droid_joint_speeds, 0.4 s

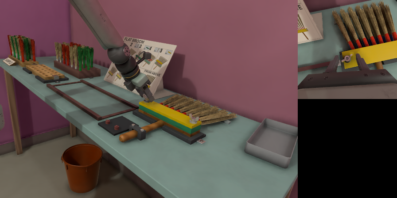R joints -24 39 5 103 -31 1 27, 617 308 81, 52 31 -80, 51 -86 0, 52. Torso joints 534. Camera 513 -521 373, 13 93 -34, 99 -11 8

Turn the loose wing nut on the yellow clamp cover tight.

[0.48, 0.23, 0.74, -0.56, 0.14, 1.18, -0.48, 0.53, 0.000]
